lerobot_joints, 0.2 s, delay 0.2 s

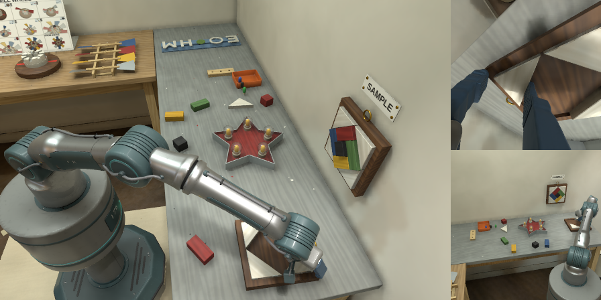R joints 27 63 46 20 67 -83, 750 -283 37, 22 25 -94, -74 67 0, 66. Torso joints 82. Base. Camera 526 -620 822, 6 70 -72, 100 -8 0
{"j1.pos": 27.4, "j2.pos": 62.9, "j3.pos": 46.5, "j4.pos": 20.5, "j5.pos": 66.8, "j6.pos": -83.1, "grip.pos": 73, "t1.pos": 81.7, "forward.pos": 0.0, "left.pos": 0.0, "turn_left.pos": 0.0}

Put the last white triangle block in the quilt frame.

{"j1.pos": 27.3, "j2.pos": 62.1, "j3.pos": 47.7, "j4.pos": 20.6, "j5.pos": 66.3, "j6.pos": -83.2, "grip.pos": 73, "t1.pos": 81.7, "forward.pos": 0.0, "left.pos": 0.0, "turn_left.pos": 0.0}
